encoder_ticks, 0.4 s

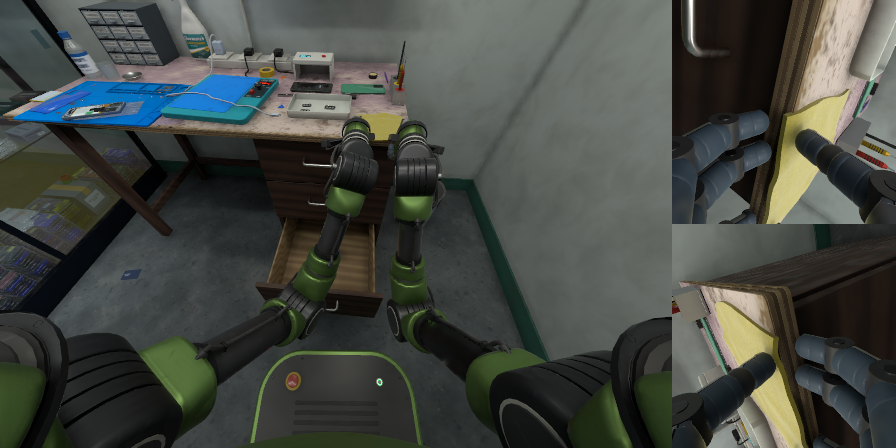R joints -11 25 129 -21 -58 -163, 679 -165 643, 84 -1 -54, -53 17 -83, 13, tips 0 -14 146, 12 16 147, -12 15 147. L joints -34 33 113 -38 -54 -152, 688 -60 643, 83 -14 -54, 55 7 83, 17, tips 0 16 145, 12 -19 146, -12 -16 147. Torso joints 107. Base. Head 1 52. Camera 108 0 995, 62 1 -79, 1 -100 0
1925,2334,3514,1813,1385,195,13,0,-14,146,12,16,147,-12,15,147,1666,2421,3336,1621,1428,322,17,0,16,145,12,-19,146,-12,-16,147,107,0,0,2048,2055,2637

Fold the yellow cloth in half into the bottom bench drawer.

1925,2339,3519,1814,1376,191,0,0,-5,146,12,9,147,-12,6,147,1665,2427,3337,1623,1422,317,3,0,9,145,12,-12,146,-12,-8,147,107,0,0,2048,2056,2637
